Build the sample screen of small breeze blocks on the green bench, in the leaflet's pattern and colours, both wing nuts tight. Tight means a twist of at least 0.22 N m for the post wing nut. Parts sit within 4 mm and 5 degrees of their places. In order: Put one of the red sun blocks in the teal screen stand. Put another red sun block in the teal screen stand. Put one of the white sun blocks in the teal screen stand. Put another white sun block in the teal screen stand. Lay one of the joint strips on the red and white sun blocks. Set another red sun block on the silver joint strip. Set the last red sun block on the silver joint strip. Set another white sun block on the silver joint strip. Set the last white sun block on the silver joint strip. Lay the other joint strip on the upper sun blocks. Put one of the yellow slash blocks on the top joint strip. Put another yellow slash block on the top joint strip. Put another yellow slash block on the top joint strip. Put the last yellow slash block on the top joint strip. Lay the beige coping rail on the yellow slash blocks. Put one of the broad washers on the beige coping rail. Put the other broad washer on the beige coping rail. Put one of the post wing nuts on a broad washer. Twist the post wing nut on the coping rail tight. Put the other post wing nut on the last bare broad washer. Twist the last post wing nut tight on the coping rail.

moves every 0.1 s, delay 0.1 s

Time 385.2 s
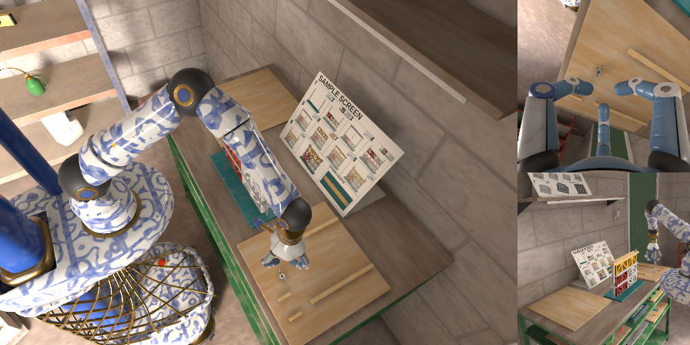C554 R519718336499600500587501549034t500475633i522513633m479512633e467608380

R501533494500496499500
R501527499
R500520500
R499512500
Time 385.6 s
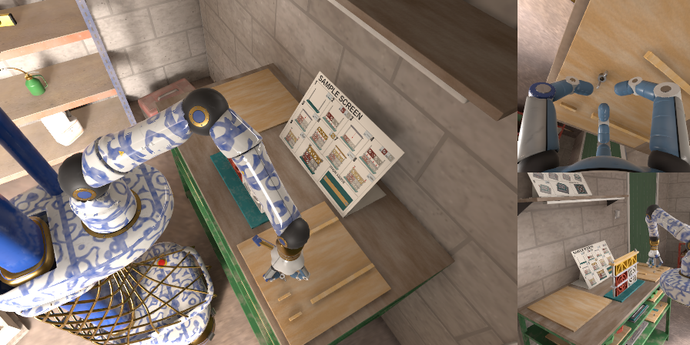C554 R520732334499600500584501554034t500475633i522513633m479512633e473616375

hold
hold
hold
hold
R499506500500499500500e502505502
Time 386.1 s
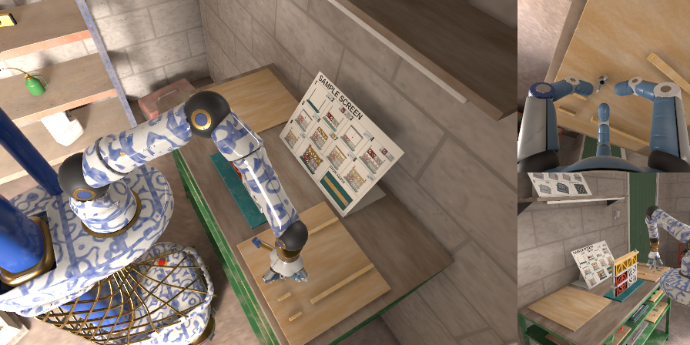C554 R520734334500600500584500554034t500475633i522513633m479512633e474617374

R498511500
R499512500
R499511500
R499510500
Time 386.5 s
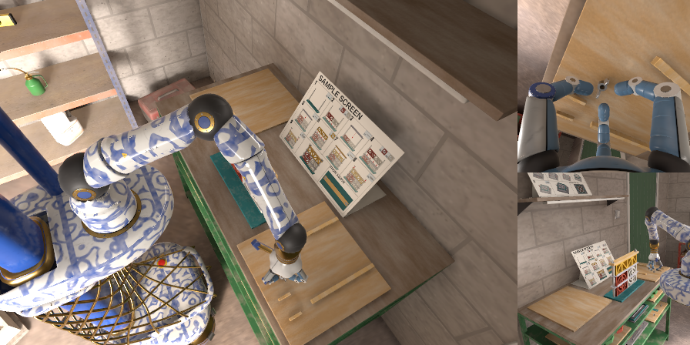C554 R519737334500600500584500555034t500475633i522513633m479512633e475620374

R500509500
R500509500
R500508500
R500504500
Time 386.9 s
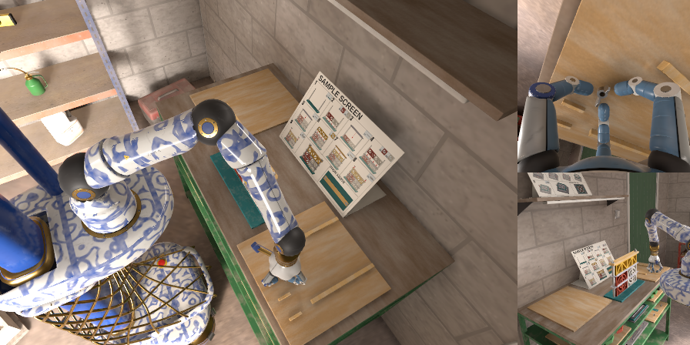C554 R519742334500600500584500555034t500475633i522513633m479512633e477623374

R500501500
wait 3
R500500500
R500501500
R500502500
R500503500m499500500
R500503500
R500503500
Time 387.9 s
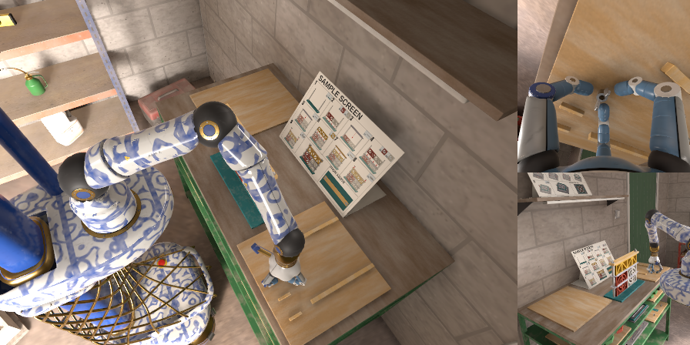C554 R519743334500600500584500555034t500475632i522513632m479512632e477623373

Ri500500501
hold
Rm499501501
Rt500505500i497498501m503498501
hold
Ri497498501m504498501
Rt500503501i496498501m504498501
Rm504498501
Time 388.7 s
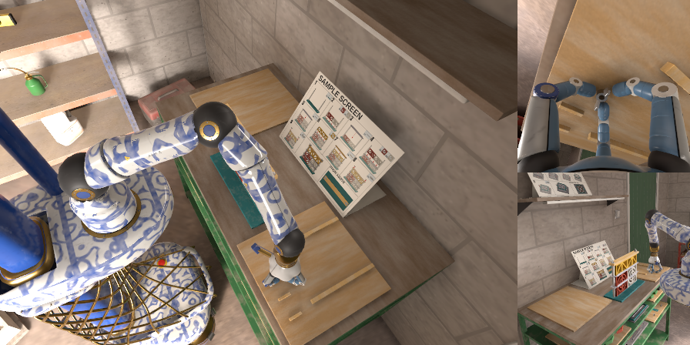C554 R519743334500600500584500555026t500480632i519511632m482511632e477623373

R499502500t500503501i496498501m504498501
Rt500503500i496498500m504498500
Rt500504500i496498500m504497500
R500503500t500504500i496498500m504497500
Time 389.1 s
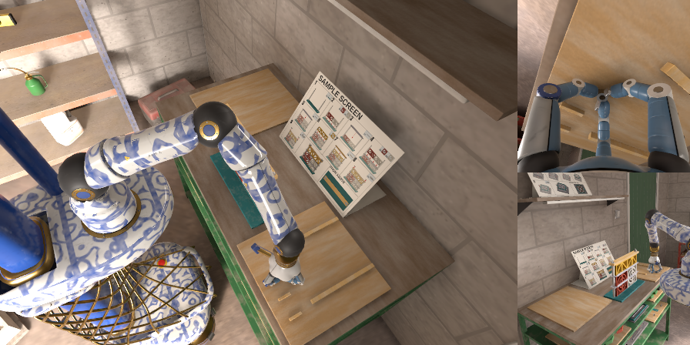C554 R519743334500600500584500555018t500483633i515509632m486508632e477623373

Rt500499500i497498500m499500500
Rt500499500i501500500m500499500
Rt500502498i498498498m504498497
Rt500505497i495497496m507496496
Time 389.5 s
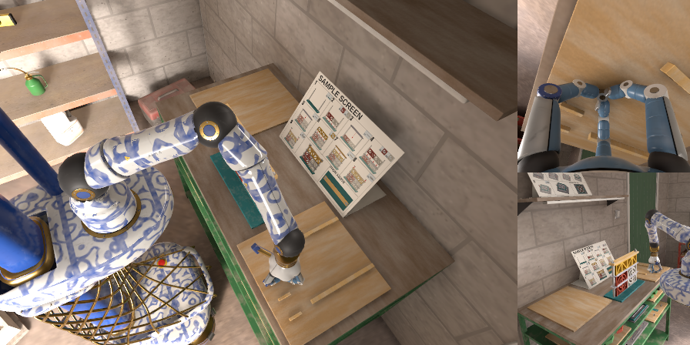C554 R519743334500600500584500555014t500484632i512507632m487507632e477623373

Rt500507497i493495496m509495495
hold
Rm507495496
hold
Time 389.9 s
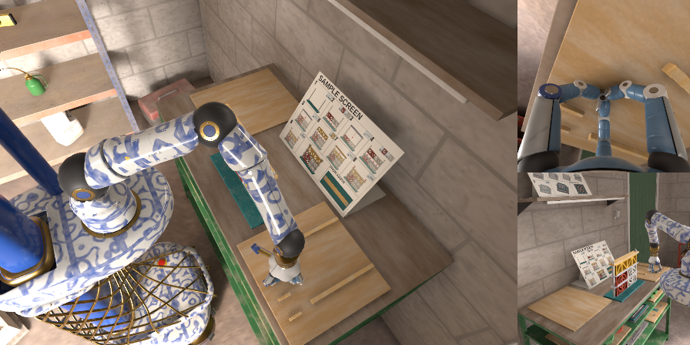C554 R519744334500600500584500555011t500485631i511506631m489507631e477624373

R500503501
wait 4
R500499500
R499494501
R497490504500498500500m506494495
R494488508500496500500
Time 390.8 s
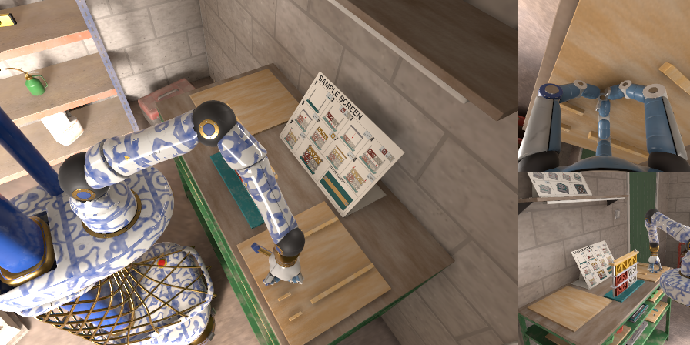C554 R519742334500600500583500555011t500485632i511506631m489507632e477623373

R487484517500493500500
R479479527500489500500
R472474536500485501500
R468470542500482501500e468462523
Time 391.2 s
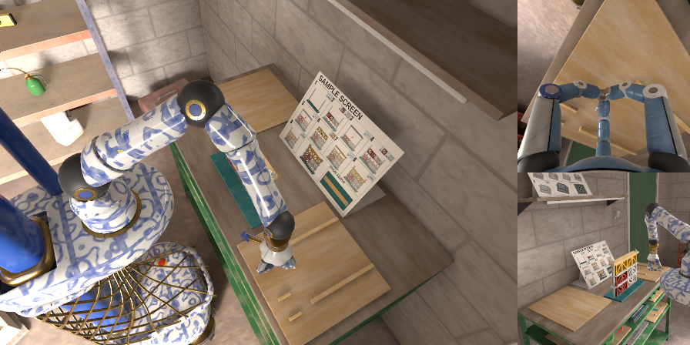C554 R512734343501600500575500566011t500485632i511506631m489506631e471613377

R466469544500481501500e463462523
R465469545501480501500e459464520
R465468544501480501500
R466468544500481501500
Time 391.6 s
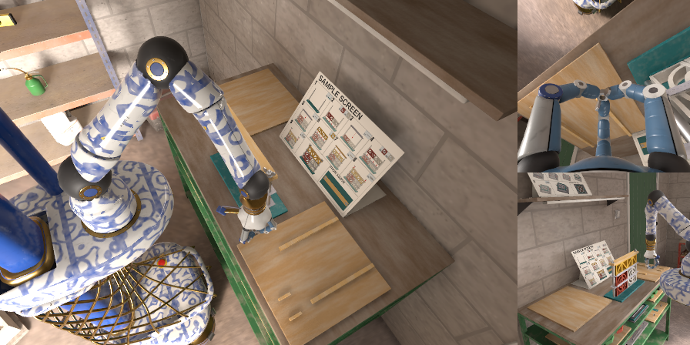C554 R496720362501600500553499585011t500485632i511506631m489506631e454596387

R467468547500481502500
R469468548500481502500
R470468548500481501500
R471468548500481501500
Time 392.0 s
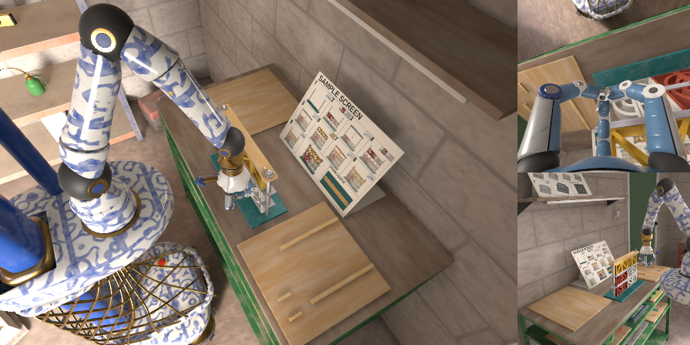C554 R482706383501600500526500597011t500485632i511506631m489506631e432582390

R472468549500480501500
R472468549500480501500
R472468549500481501500
R472468549500481501500
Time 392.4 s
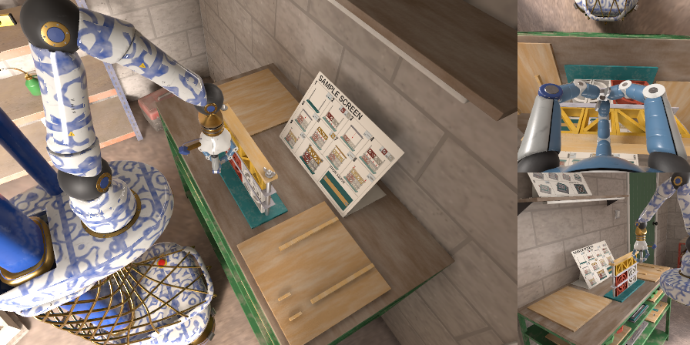C554 R469692404501600500496500600011t500485632i511506631m489506631e414575383

R474468550500481501500
R477469550501482501500t500506496i494497496m506494496
R488475548501486501500
R500483545500490501500e498507528
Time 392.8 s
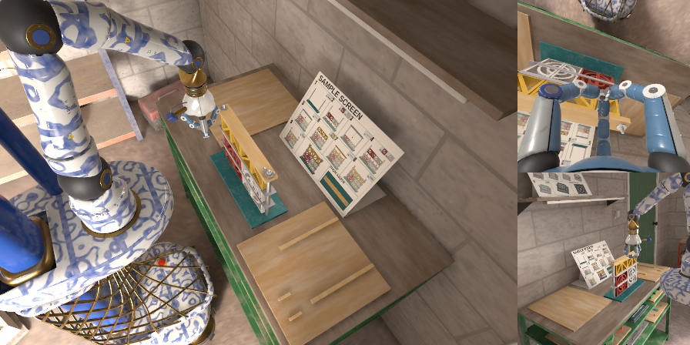C554 R458678425501600500469500595011t500485632i511506631m489506632e408572378

R512491542500494501500
R520496539
R524500535
R524501531
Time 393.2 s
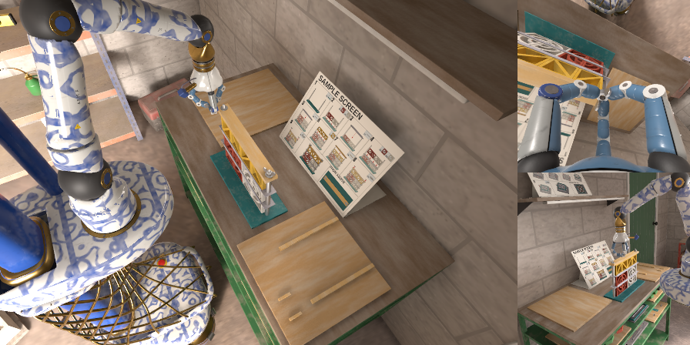C554 R464675443499600499462500592011t500485632i510507631m489506632e409577392

R520501524
R513500515
R506500507i495495496m506494495
R502500502
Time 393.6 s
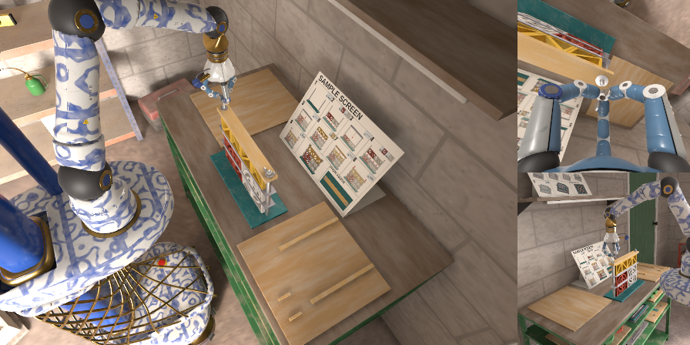C554 R471675453499600500462500592011t500485632i510507631m489506632e413583403

hold
hold
hold
R500505499
R500510498500499499500
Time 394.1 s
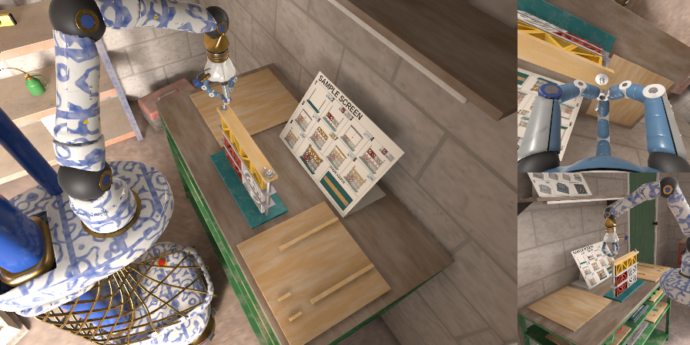C554 R471675453500600500462500592011t500485632i511506631m489506632e414583403

R500512499
R500511499
R500507499
R500505500
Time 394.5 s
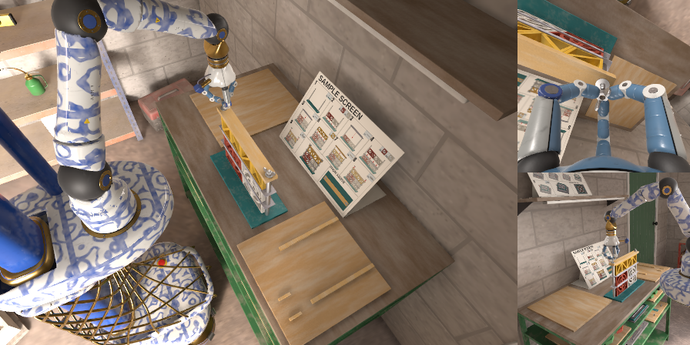C554 R471680452500600500461500592011t500485632i511506631m489506632e414584405

R500504500
R500503500
R500502500
Ri496496497
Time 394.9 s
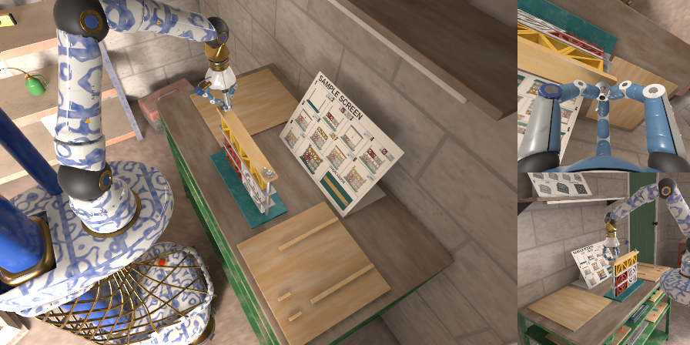C554 R471682452500600500461500592011t500485632i511506631m489506632e414584405

hold
hold
R500501500500487500500
R500502500500472500500t500505497i497497498m505495496e503499498
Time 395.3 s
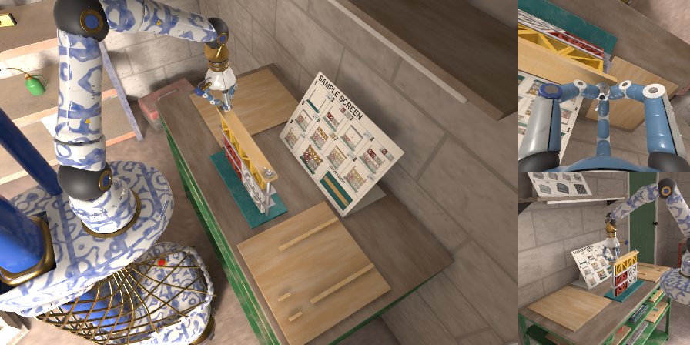C554 R471682452500600500461500592011t500485632i511506631m489506632e415584405

R500502499500463501500i498497499m504496497
R500502500499457501500
R501502499500455500500t500504497i499497499
R501501499500455500500m503496497
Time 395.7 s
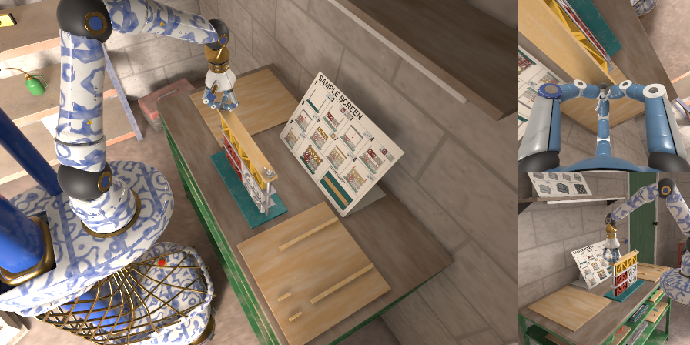C554 R471683452500600500419500559011t500485632i511506632m489506632e417584404

R500502500500455500500e505500496
R501502500500455500500
R501502500500460500500
R501501500500471500500t500504498i498496498m502497498
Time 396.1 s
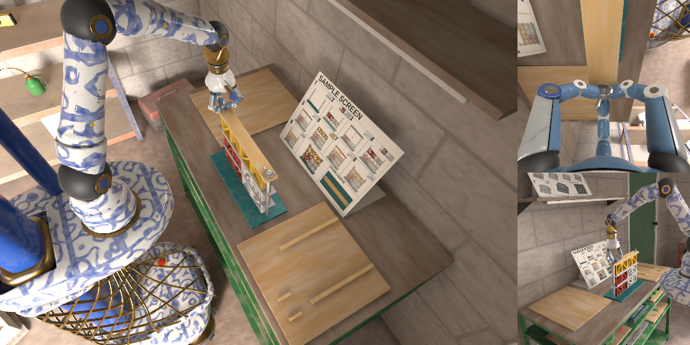C554 R471684452500600500400500494012t500485631i512507632m489506631e420583401

R501501500500496500500t500505498i498494498m503498499
R502501500500523500500i499492498m504499499
R501501500500539500500
R501501500500547500500t500503498e492502509
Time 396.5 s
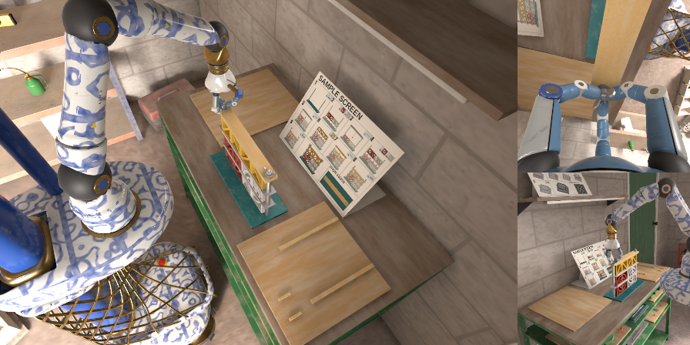C554 R471684452500600500401500485011t500486631i511509632m489505632e421583401

R501501499501550500500
R500501499501551500500
R500501499500551500500
R500501499500551500500e490504511
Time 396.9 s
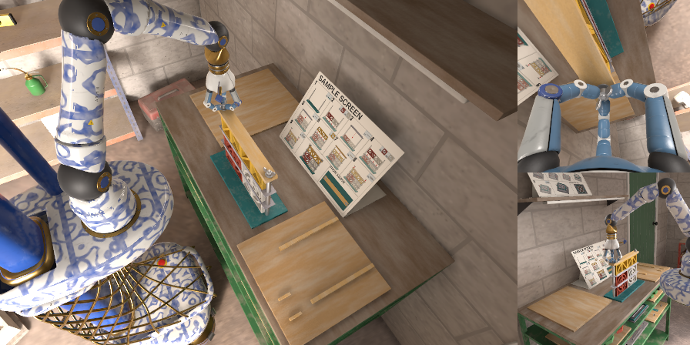C554 R471684453500600501416500554012t500485632i513506632m490506632e417584404

R500501499500551500500
R499501499500550500500t500504499i496496497m502497498
R499501499500545500500
R499501500500536500500
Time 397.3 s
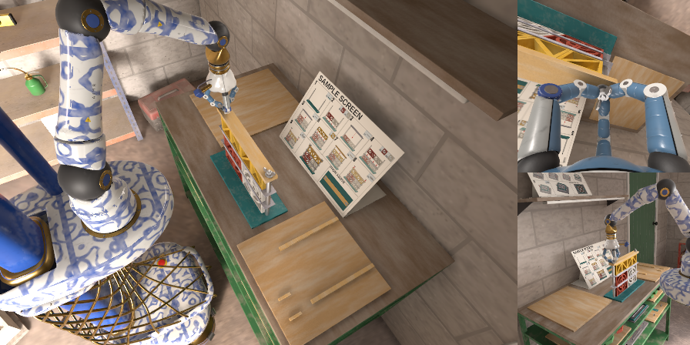C554 R471684452500600500476500597012t500485632i513506632m490506632e414585407

R499501500500522500500
hold
hold
hold
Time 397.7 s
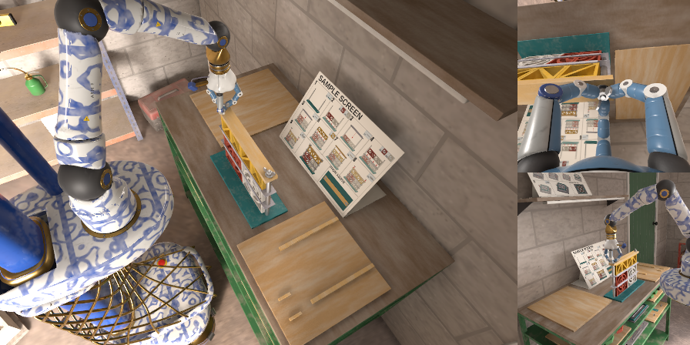C554 R471684452500600500510500600012t500485632i513506632m490506632e413586409

R500500500500500500500
hold
hold
hold
R500500500500500500500
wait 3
Rt500503498i497497497m501498499
Rt500501500i499499500m500499500
Rt500499500i501500500m499500500
Rt500498500i501501500m499501500
Rt500498500i502501500m498501500
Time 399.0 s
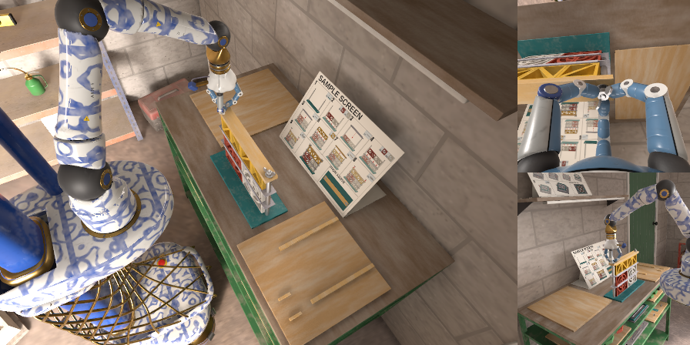C554 R472684452500600500509500600014t500483633i514507632m489506632e413586409

Rt500498500i502501500m497501500
Rt500495500i504502500m494503500
Rt500496500i503502500m494503500
Rt500498500
Ri501501500m498502501
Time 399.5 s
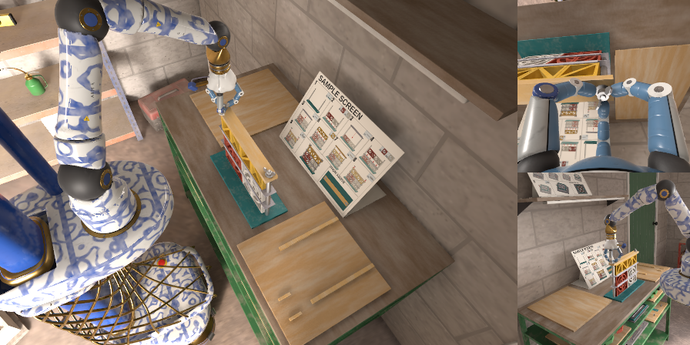C554 R471684452500600500509500600023t500479633i517509632m484509632e413586409

Ri501501500
hold
R500499500
R499496500
R498492500500501500500
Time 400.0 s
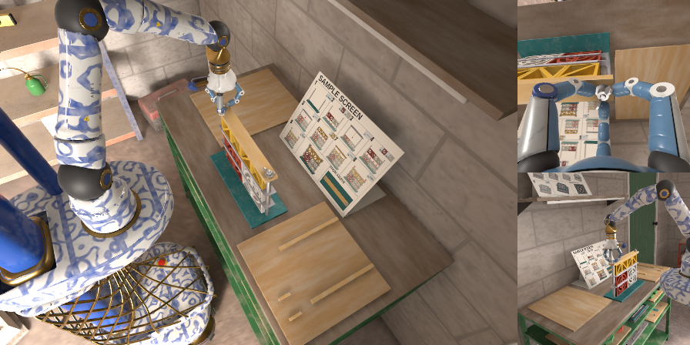C554 R471684452500600500509500600026t500479633i518510632m482511633e413586409

R500488500
R503487501500497500500
R505490503500484500500
R505493504500470500500
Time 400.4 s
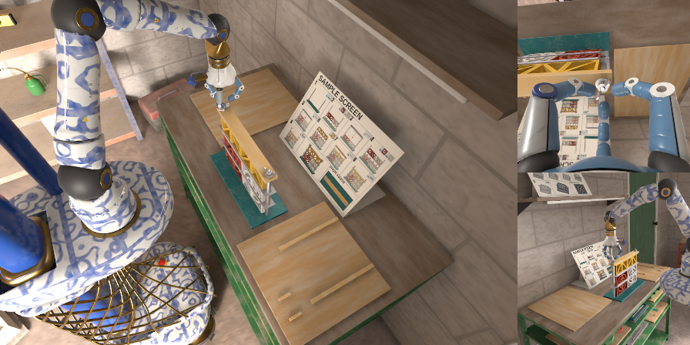C554 R472679453500600500505500600026t500479633i518510632m482511633e412585407

R501497504500460500500
R498499503500453500500
R497500502499451500500e505498495
R496500501499451501500
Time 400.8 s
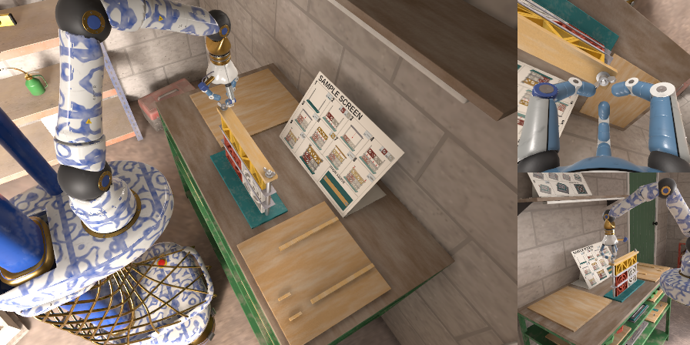C554 R472678454501600500444500583026t500479633i518510632m482511633e416584405

R495500501500451501500
R496500500500451500500
R496500499500451500500e502497494
R496501499500453500500
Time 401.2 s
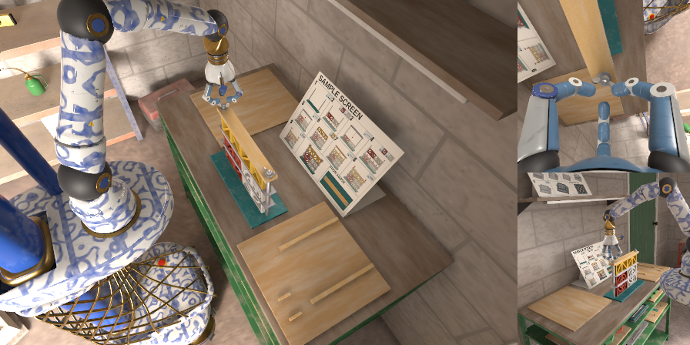C554 R470678455500600500402500522026t500479633i518510632m482511633e418583402

R497504498500458500500
R498508497500470500500
R500510500500500500500
R502509502500529500500
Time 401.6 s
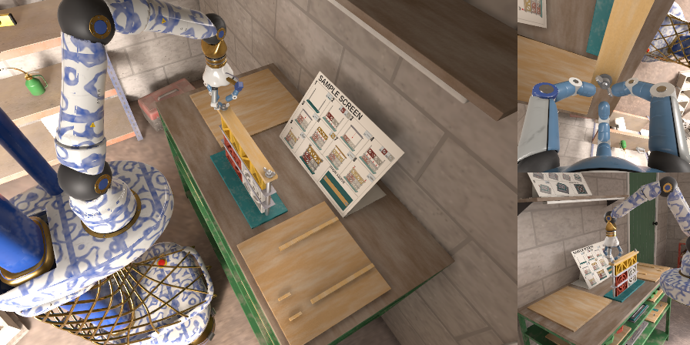C554 R469680454500600501404501472026t500479633i518510632m482511633e420582400

R504505502500547500500
R504502501500555500500e493505511
R504500501501557500500e491505511
R505500500501557499500e492504510
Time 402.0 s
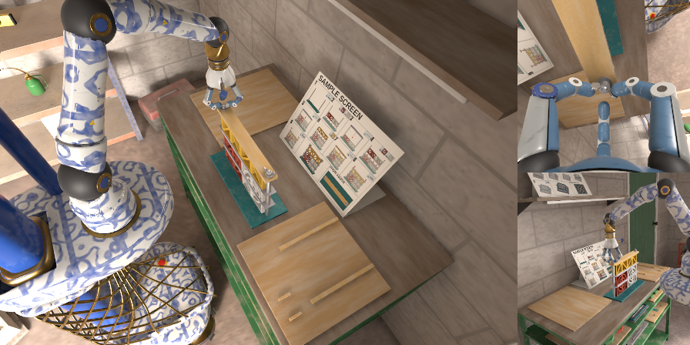C554 R471683455500600500409500542026t500479633i519510633m482511633e418584404

R505500498500557499500i498501500e493504510
R504500498500557500500e493504510
R503500497501557500500e492504509
R503500496500557500500i498501500
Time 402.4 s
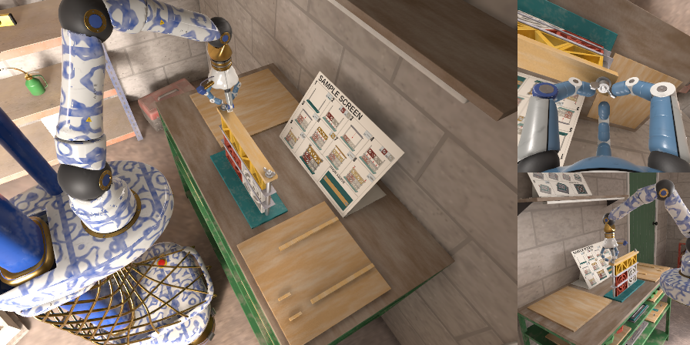C554 R473683454500600500475500597027t500479633i519510633m482511633e415586408

R502499495500557500500
R501500495500557499500
R499500495500557499500t500501500i498500499e487505510
R498500495501557500500e486506511
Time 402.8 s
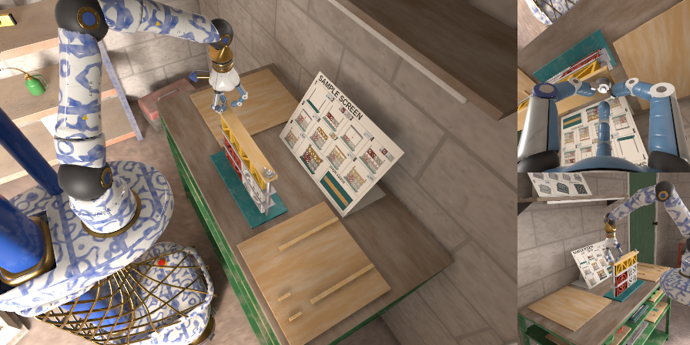C554 R474683452500600500559500581026t500479633i518511633m482511633e411587411

R497500496501558500500
R497499497500556499500i500499500
R497500498500549499500
R497499499500535500500i501500500
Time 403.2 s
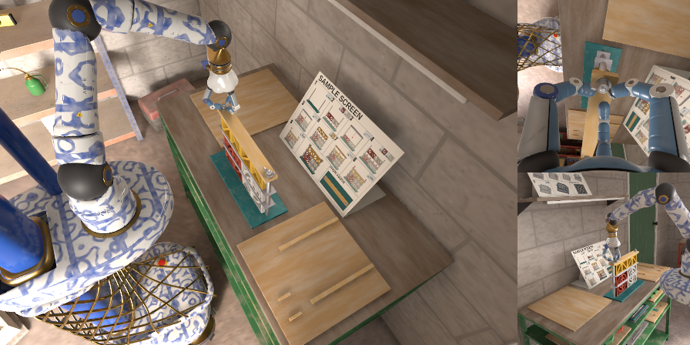C554 R473683450500600500600500509025t500479633i517511632m482511633e405590416

R500496500500502500500e498501501
R503493501500472500500e505496494
R504492502499454500500e511492489
R503492503499445501500e513491488
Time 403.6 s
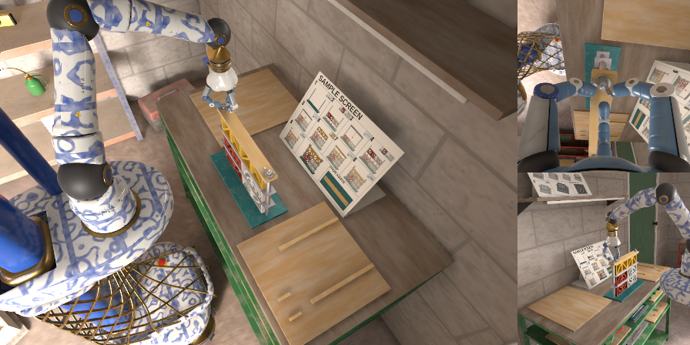C554 R473681450500600500598500519026t500479633i518511633m482511633e404590416

R502493504500443501500e512492488
R502495505500443500500
R501498505499443500500
R499499505499443500500
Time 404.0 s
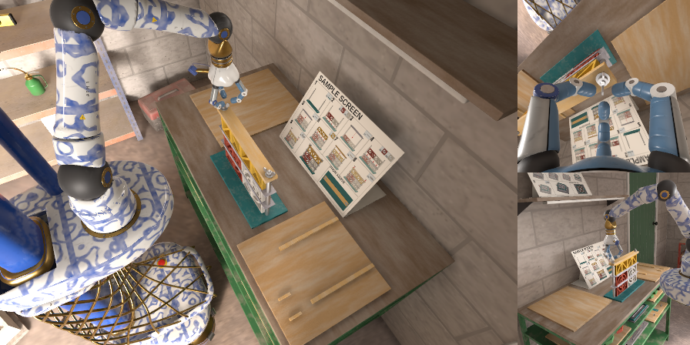C554 R474678452500600500548500588026t500479633i518511633m482511633e410587410

R498500505500443501500e508497492
R497500504500444501500e507497494
R496500503500443500500e507496492
R496500502500443500500e507496491
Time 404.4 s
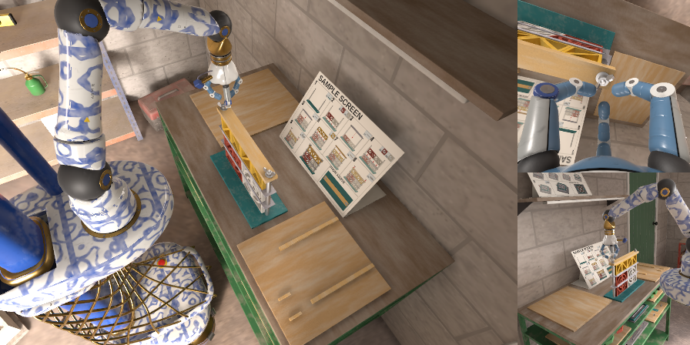C554 R473678454500600500464500593026t500479633i518511633m482511633e414585407

R495500501499443500500e507497492
R495499501499443500500e506496491
R495499499500443501500e506496491
R496501498500445501500
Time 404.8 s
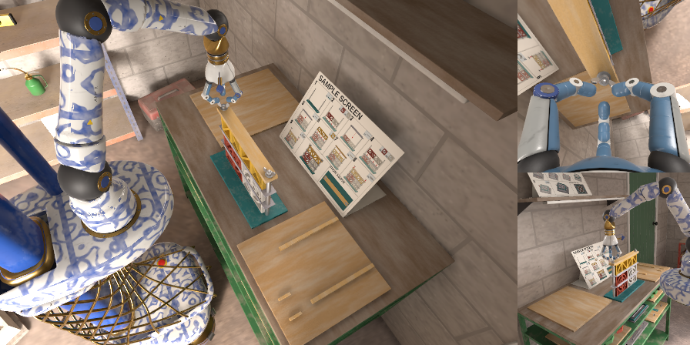C554 R470678455500600500405500531026t500479633i518511633m482511633e417583403

R497505498500451500500
R497507498500461500500
R498505499500479500500
hold
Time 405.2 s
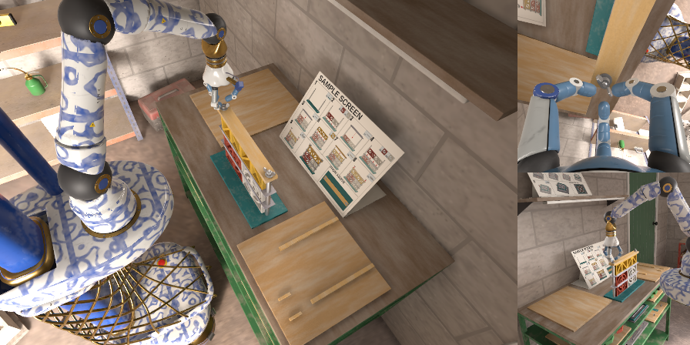C554 R469680454500600500406500465026t500479633i518511633m482511633e419582400

hold
R500500499500503500500
R501504500500517500500
R503508502500534500500
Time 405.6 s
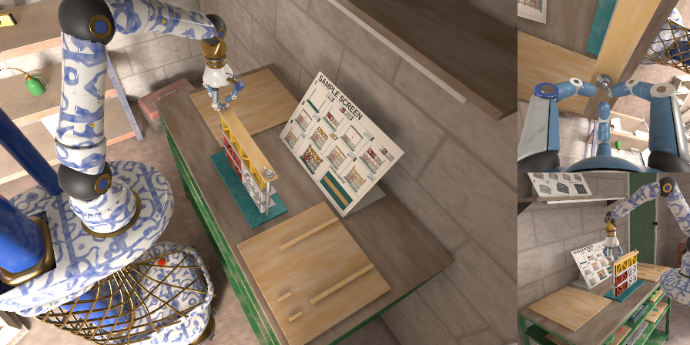C554 R469681454500600500405500469026t500479633i518511633m482511633e420582400

R504506502500546500500e495505512
R504502502501554500500e492505512
R504499501501557499500
R505499500500557499500t500499500i499500500
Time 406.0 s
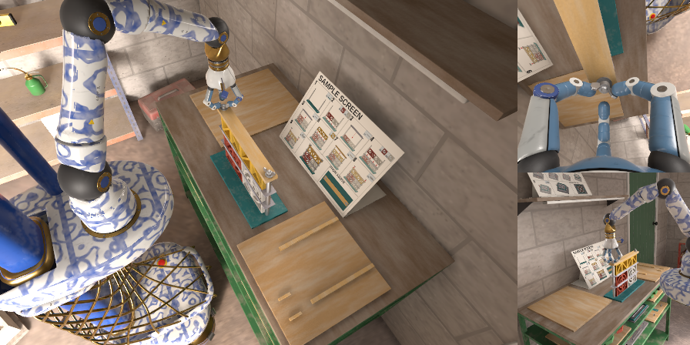C554 R471683455500600501408500540026t500479633i519510633m482511633e418584404

R505500499500557500500
R504500498500558500500i498500500e492505510
R503500496500558500500e490505511
R503500496500557499500e490504510
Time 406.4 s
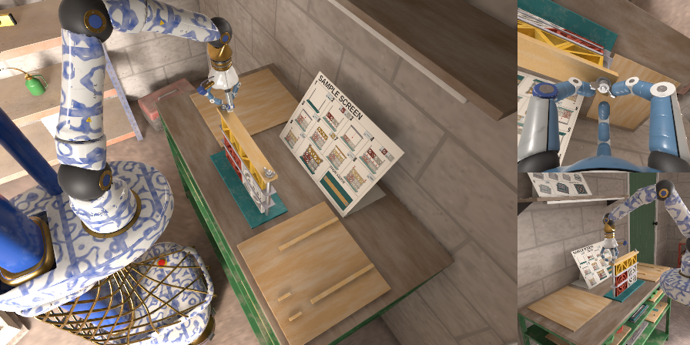C554 R473683454500600500473500596027t500478633i519510633m482511633e415586408

R502500495501557499500i498501499e490504509
R501500495501557500500t500501499
R500499495500557500500
R499500495500557500500
